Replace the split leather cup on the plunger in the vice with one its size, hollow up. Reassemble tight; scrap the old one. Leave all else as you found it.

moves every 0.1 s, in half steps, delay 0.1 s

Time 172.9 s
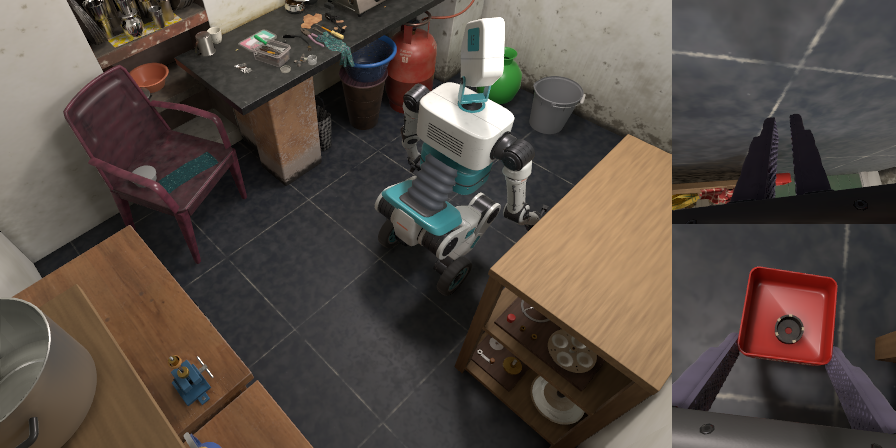C552 R736991606536588532567500425090e668878554 L632988683568567469541500591014e573875675

R495504499500498500500e482504520
R476514491500490500500e489502497
R453528479499484498500
R438536470499478498500
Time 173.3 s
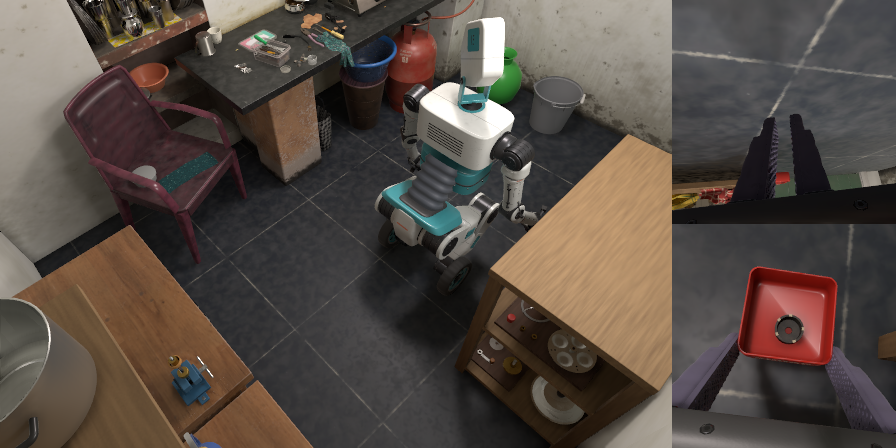C552 R733993605535588534569501428090e665879557 L632988684568567469541500591014e572875675

R431538462502478499500
R433536449500486500500
R436532440e483498468
R446524437501504502500e468502477
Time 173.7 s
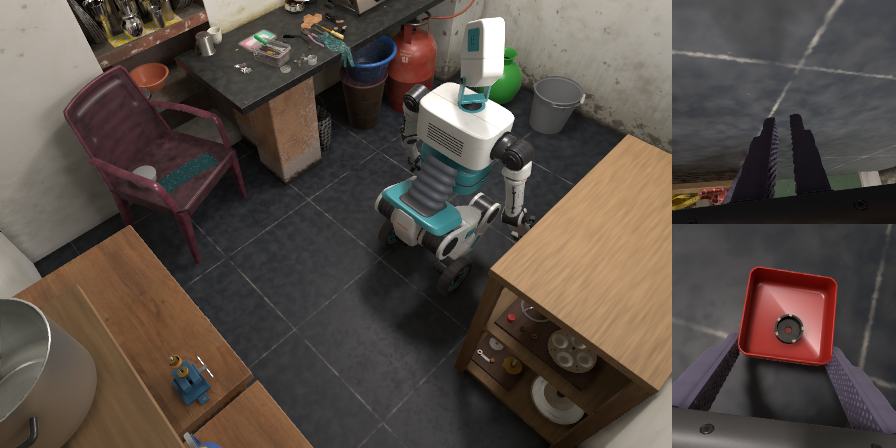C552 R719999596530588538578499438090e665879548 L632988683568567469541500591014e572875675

R455520432503512501500e459502482
R476512435502520499500e463502485
R492506444500528500500e469500486
R503500450500532500500e478498487
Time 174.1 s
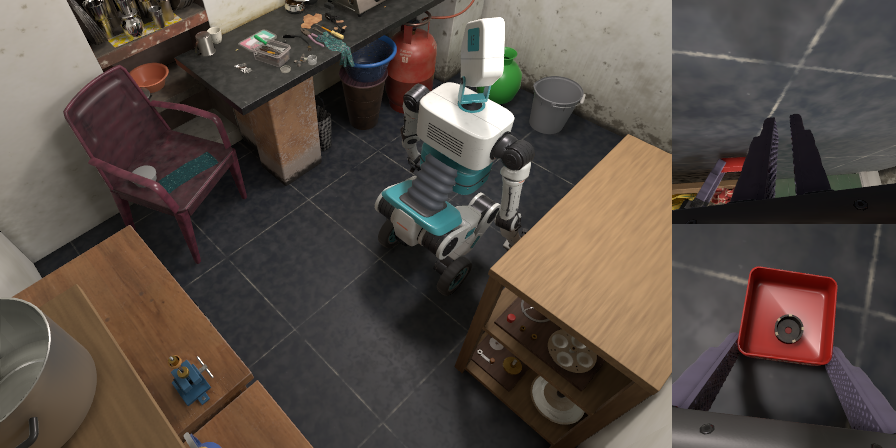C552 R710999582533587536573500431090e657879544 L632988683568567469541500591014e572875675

R504500451500532500500e483498487
R505500457500530500500
R506500464500532500500
R507500465499532498500
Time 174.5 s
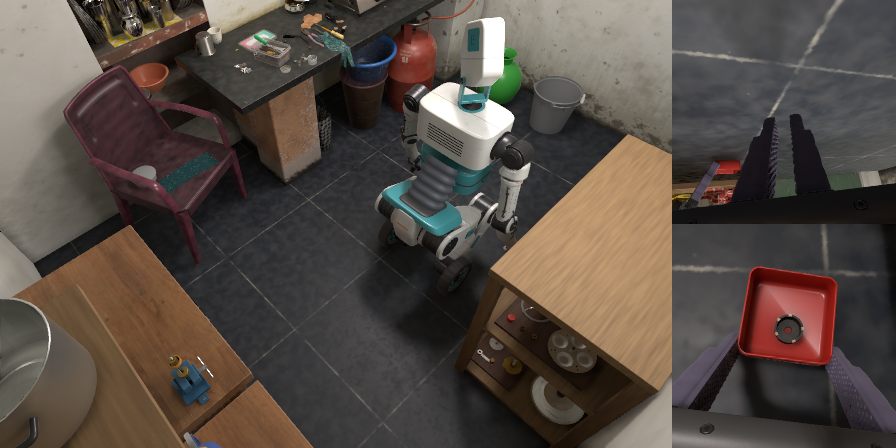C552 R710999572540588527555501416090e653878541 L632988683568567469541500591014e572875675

R507500465499530498500e499498491
R506500464500530500500e507496484
R506500464500532500500
R500500465500532500500
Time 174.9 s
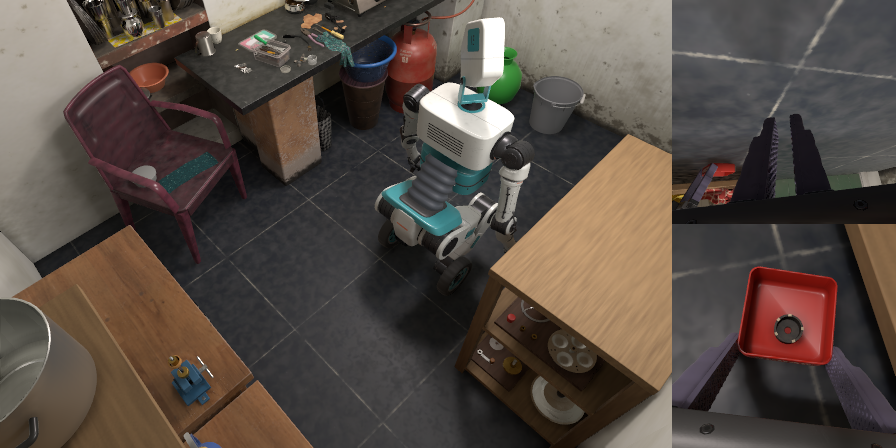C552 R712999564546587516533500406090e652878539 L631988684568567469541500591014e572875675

R497500464500532500500e499498491
R496498465500530500500e503496486
R494500466500530500500e501498490
R491500466498532501500e499498494
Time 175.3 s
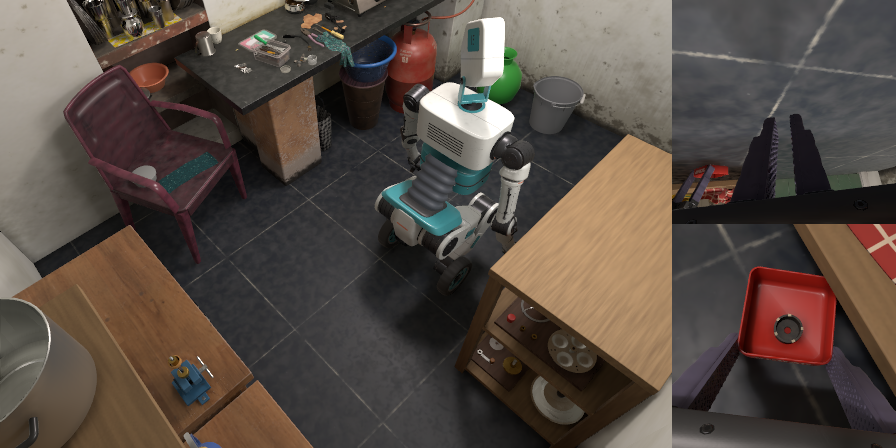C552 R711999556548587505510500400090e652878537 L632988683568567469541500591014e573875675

R491500466500530500500e501498495
R493500472500524500500e502498496
R494500478500518500500e501500497
R497500490500510500500
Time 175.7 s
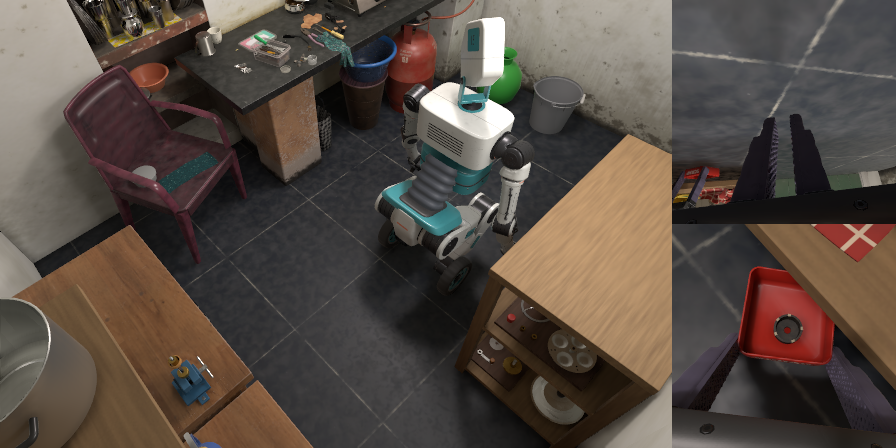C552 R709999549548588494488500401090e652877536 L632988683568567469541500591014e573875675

hold
hold
R499500498
R493498488500508500500
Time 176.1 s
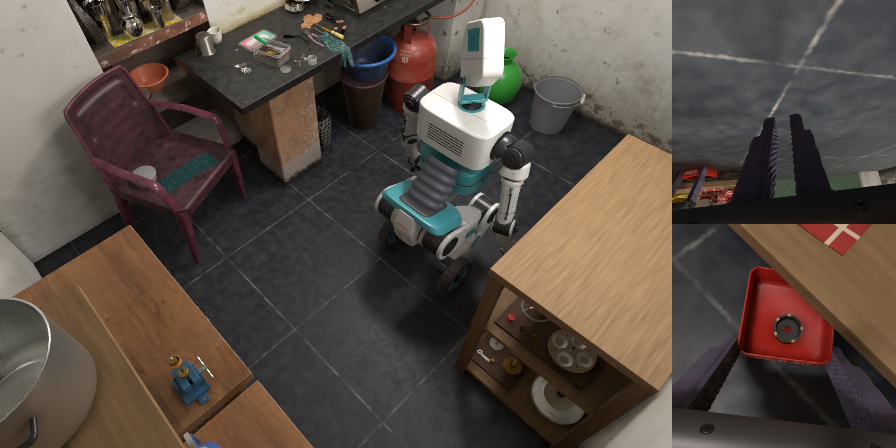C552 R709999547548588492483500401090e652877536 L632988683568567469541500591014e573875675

R485498474500518500500e498498489
R481500467500524500500e497498488
R479500461499526498500e496498489
R474498457499526498500e495496487
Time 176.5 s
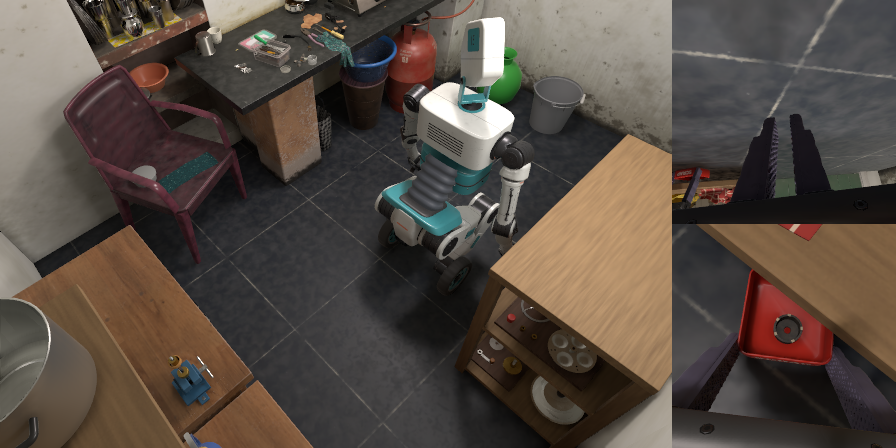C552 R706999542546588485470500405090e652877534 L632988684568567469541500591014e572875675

R472498454500526500500
R470500453500526500500
R468500454500524500500
R465500449498524501500
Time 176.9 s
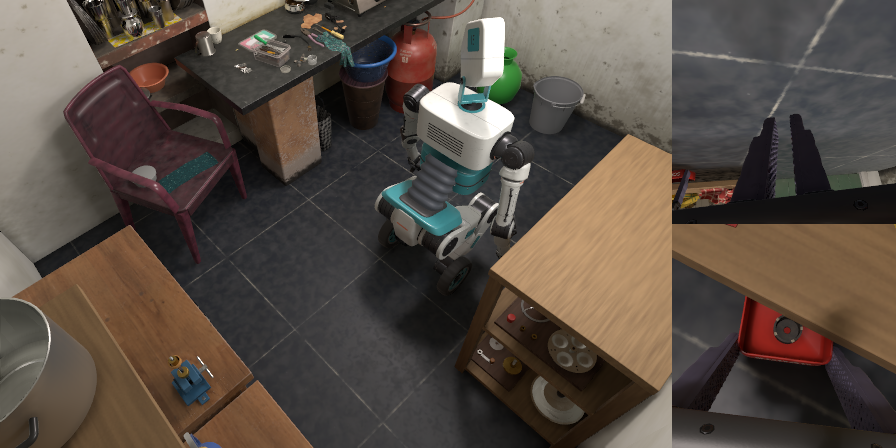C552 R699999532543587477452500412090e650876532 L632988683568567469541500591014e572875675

R465500449498524501500
R463500450500522500500
R463500450500520500500
R464500451500520500500
